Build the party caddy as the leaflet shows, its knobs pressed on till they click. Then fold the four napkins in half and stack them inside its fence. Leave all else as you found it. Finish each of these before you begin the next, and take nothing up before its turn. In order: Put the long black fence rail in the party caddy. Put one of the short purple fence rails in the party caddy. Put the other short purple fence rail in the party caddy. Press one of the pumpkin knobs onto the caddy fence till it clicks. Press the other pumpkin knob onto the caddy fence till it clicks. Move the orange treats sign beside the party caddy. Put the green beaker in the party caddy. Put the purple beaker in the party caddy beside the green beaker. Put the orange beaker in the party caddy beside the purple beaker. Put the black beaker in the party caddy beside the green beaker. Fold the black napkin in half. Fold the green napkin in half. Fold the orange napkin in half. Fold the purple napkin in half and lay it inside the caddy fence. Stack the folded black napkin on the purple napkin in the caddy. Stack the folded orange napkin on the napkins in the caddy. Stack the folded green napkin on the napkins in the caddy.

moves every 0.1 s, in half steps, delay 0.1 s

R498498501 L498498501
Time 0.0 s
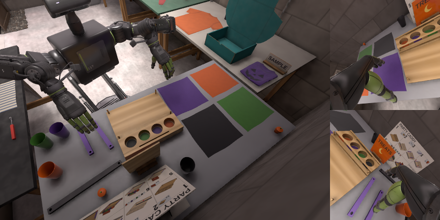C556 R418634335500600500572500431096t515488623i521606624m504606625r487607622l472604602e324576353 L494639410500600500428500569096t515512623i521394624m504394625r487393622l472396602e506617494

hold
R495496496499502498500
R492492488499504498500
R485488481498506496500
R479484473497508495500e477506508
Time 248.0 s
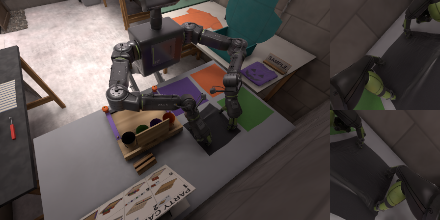C556 R546674334501600500569500427092t515491623i523599625m506599625r490540566l479539559e451623354 L584676357499600498474502596091t515506624i524400625m506400625r490460566l479461560e608628453

R498494501 L498494501
R498494501 L498494501
L499494503
hold
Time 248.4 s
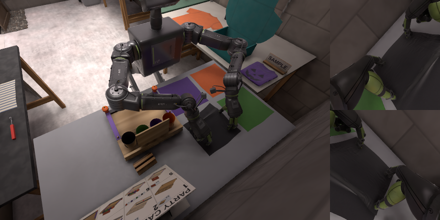C556 R546673334501600500569499427089t515494624i523599625m506599625r490540566l479539560e451622354 L584675357499600498474502596091t515506624i524400625m506400625r490460566l479461560e608628453

hold
L498498501
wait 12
R499496503t500502500i500499500 L497498504t500495500i500505500m500505500
R497496508500498500500t500507501i500496501m500496500r500500499l500500499 L494498510500498500500
R495498512498494501500t500503500i500497500m500499500r500500501l501500500 L489498517502494499500i500504500
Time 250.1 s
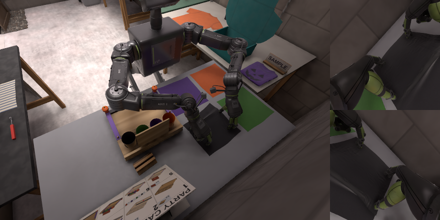C556 R546673334501600500569500427089t515495624i523599625m506599625r490540566l479539560e451622354 L584675357499600498474502596088t515505625i524402625m506401625r490460566l479461560e608627453

R493500513498494501500t500508501i500495501m500495500r500500499l500500499 L488500520501494497500t500496501i500503501m500502500r500500499
R495500512500494500500t500499500i501500500m500499500r500500501l500500501 L487502518501494497500t500499500i500501500r499500500
R496502509500496500500t500507501i500497501m500495500r500500499l500500499 L490506516r500500501
R497506506t500497499i500502499m500499500r500500501l500500501 L492508511t500501499i500499500r500500501
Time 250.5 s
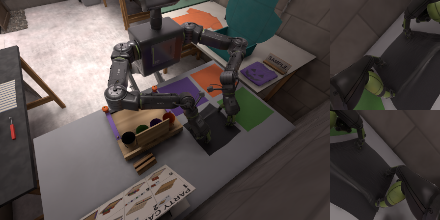C556 R545673336501600500572499430078t515502625i524595626m506595625r490540566l479539559e450623354 L582675361501600499470501595078t515500625i524407626m506406625r490460566l479461560e608627454

R498510505t500507500i500497500m500495500r500500499l500500499 L497510506500498500500
R499510503t500514500i500493501m500492500r500500497l501500497 L499510503
R499508503500498500500t500497499i500500499m500502500r500500501l501500500 L498510501
R498508501t500494499i500502499r500500501 L498508501
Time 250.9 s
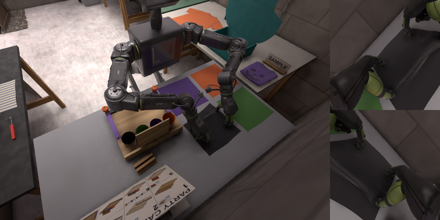C556 R545675337501600500572499431071t515505625i524592626m506590625r490540565l479539558e449624353 L581677362501600499468501595080t515501624i524406626m506406625r490460566l479461560e609629455

Rt500491499m500506500r500500502l500500502
R498506501t500492499i500502500 Lm500499500
Rt500492499 L499506503t500500501
hold
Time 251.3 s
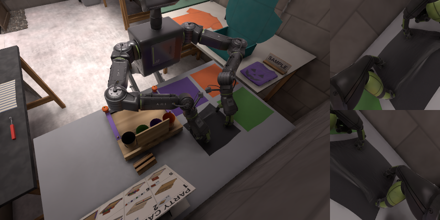C556 R545675337500600500573500431077t515502625i524594625m506594625r490540566l479539559e450624353 L581677362501600499468501595080t515501624i524406626m506406625r490460566l479461560e609629454

L499504503
Rt500495499 Lm501499501
Lt500499500m500501500r500500499
R496504502 Lt500493500i500503500m500504500r500500498l500500499
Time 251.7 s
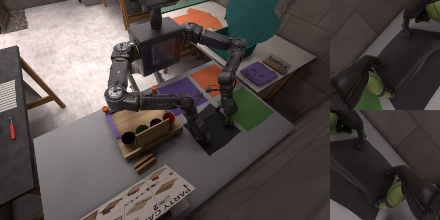C556 R545675337501600500573499431080t515499624i524595625m506594625r490540566l479539559e450624353 L581677362501600499468501595080t515501625i524406626m506406625r490460566l479461560e608629454

Rm501500500 Lt500487501i499506501m500508500r500500497l501500497
Lt501484501i499507501m500509500r500500497
Rt499499500 Lt501489501i500504500m500506500r500500497l501499497
Lt501493500i500501500m500502500r500500497l501500497
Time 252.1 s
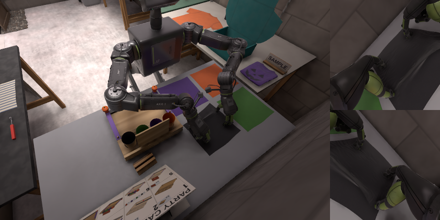C556 R545675337501600499573499431083t515497624i524595625m507595625r490540566l479539559e450624353 L580677362501600499468501595072t515498625i523410626m506412625r490460564l479461557e609629454

Rt499500500 Lt501495500m500499500r500500497l500500498
Rt500505501i500498500m500498500 Lt500496500m500498500l500500499
Rt500515501i500494501m500494500r500500498l500500498 L500504500t500498500i500498499m500497500r500500501l500500501
Rt500523501i499490501m499489500r500500497 L500504500500500500500t500501500i500497499m500495500r500499504
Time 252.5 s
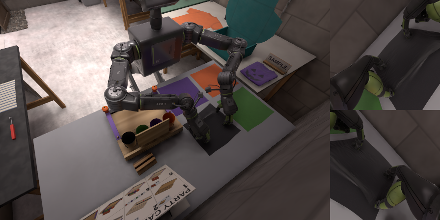C556 R545675337501600499573499431081t515498624i524593625m507594625r490540566l479539559e450624353 L580677362501600499468501595070t515497625i523412626m506413625r490460560l479460554e609629454

R498506501t501524500i499490500m499489499l501500497 Lt500502499i500496499m500495500r500500504l500500502
Rt501522499i499492500m500492499r500500497 Lt501500500i500499500m500497500r500500502l500500502
R499506498t499496499i501506499m500506500r500500502l500500502 Lr500500502
Rt498489499r500500502l500500502 Ll500500502
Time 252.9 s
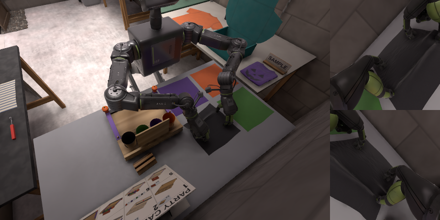C556 R545675337500600500573500431053t516514625i523582626m506583624r490540562l479539556e450624354 L580677362501600499468501595073t515498624i523408625m506410625r490460564l479461557e608629454

R500498500500500500500t498485499i501509499 L500498500t501499500r500500502
R497498504t498486499i500503500r500500502l500500501 Lm500498501l500500502
Rt499492499l500500501
Rt500501500i500499500r500500501 Lm500497501
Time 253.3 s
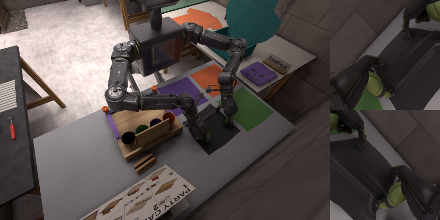C556 R545675337500600500573500431077t515499624i524592625m506591625r490540566l479539559e450624353 L581677362501600499468501595073t515497624i523409626m506410625r490460566l478461559e609629454

Rt501504501
L498500501m500499500
R498500501 L498502501t500491500i500504500m500504499r500500499l501500499
R498502501t500501500 Lt500483500i500508500m500508499r500500497l501500497
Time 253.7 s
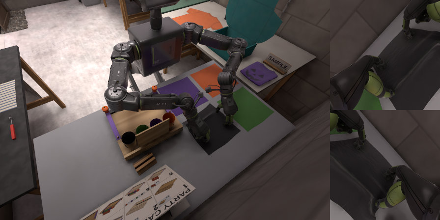C556 R545675337500600500573500431074t515502625i524591625m506591625r490540566l479539559e450624353 L581677362501600499468501595072t515497624i523409626m506410625r490460566l478461559e609629455

R498504501 Lt501476499i500511500m500512499
L500502500t501480499r500500497
R500506500 L502504499t500507500i500495500m500494501r500500502l500500502
Lt500516500l500500502
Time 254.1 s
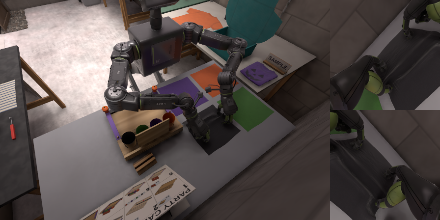C556 R545675337500600500573500431074t515502624i524591625m506591625r490540566l479539559e450624353 L580677362500600500468501595047t515482624i523420626m506421624r490460563l479461557e609629454

R498498501t500502500m501499501 L498498501500500500500t500518500
R498498501 Lt500516499l500500501
hold
Lt500499500m500499500
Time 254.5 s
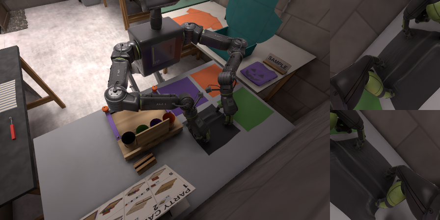C556 R545675337500600500573500431072t515503624i524591625m507590625r490540566l479539559e450624353 L580677362500600500468500595073t515500624i523412626m506411625r490460566l479461559e608629454

Lt500495501
Rt500501500i500499500 Lt500493501i500501500m500501500
R499502503t500507501i500496501m500497500r500500499 Lt500497500
Rt500501500i500499500m500499500r500501500 L500500500t500491500i500505500m500505499r500499498l500500499
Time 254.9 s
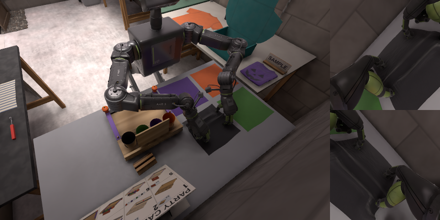C556 R545675337500600500573500431071t515504624i524590625m507590625r490540566l479539559e450624353 L580677362500600499468501595069t515496625i523412626m506411625r490460566l479461559e609629454

Rt500509500i500495500m500495500r500500499l500500499 Lt500482500i500509500m500510499r500500497l500500497
Rt501517499i499492500m500491499r500500497l501500497 L499502503t501478498i500511499m500512498
R498504501t501523498i499489500m500487499 Lt501483498m500509499r500500497l501499497
Rt501518498i499491500r500500497 L500504500t500509499i500492500m500492501r500500502l500500502
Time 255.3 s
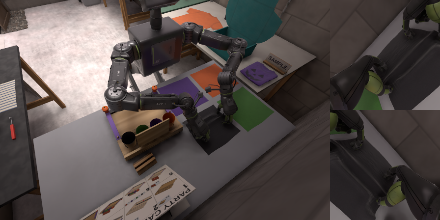C556 R545675337500600500573500431057t515512624i523583626m507584625r490540564l479539557e450624353 L580677362500600500468500595044t515482624i523422625m506422624r491460563l479461556e609629454

Rt500511498i500493499m500493499r500500497l501500498 Lt499518500l500501503
R498498501t500504500i500492499m500494500l500500498 L499498503t499521500i500489500
Rt500503500i500491499m500494500r500500497l500500498 Lt500516500i501492500r499500502
Rr500500497l500500498 L499500503m500496501l500500501
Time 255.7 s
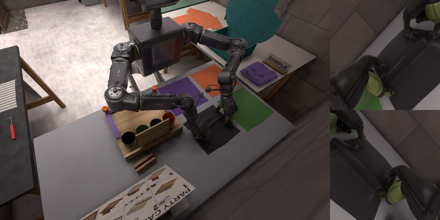C556 R545675337500600500573500431033t516527623i523576625m507574624r490540561l479539555e450624353 L580677362500600500468501595067t515496624i523413625m506414625r491460565l479461559e609629455

Rt500504500i500494500m500495500l500501498 Lt500498500i501500500
Rt500504500i500495500m500496500r500501498l500501498 Lt500493500i500502500
Rt500502500 Lm501496500
Rt499500500
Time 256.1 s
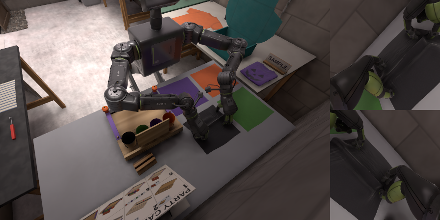C556 R545675337500600500573500431022t516531623i523568625m507569624r491540558l479540552e449624353 L580677362501600499468501595068t515496624i524411625m506414625r490460566l478461560e609629455

Rt499493501i500504501m500505501r499500502l500500501 Li500501500
Rt499483502i501513501m500513501r499501504l500499503 L500502500
Rt500479501i501517501m500516501r500499505l500499507 Lt500498501m500497501
Rt500483500i500516500m500512500r500500503
Rt500488499i500511499r500500502
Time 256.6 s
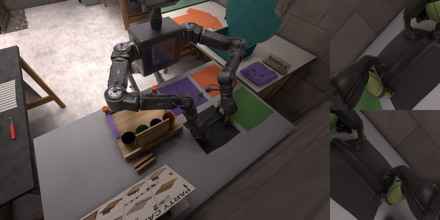C556 R545675337500600500573500431046t515518625i524578626m507579625r490541561l478539555e449624353 L580677362500600499468501595068t515495624i524412625m507413625r490460566l478461560e609629455

Rt500494500i500503500r500500502 L498504501t500497500
Rr500500502
R501502502t500501500i500498500r500500502
Rr500500502 Lt500497500
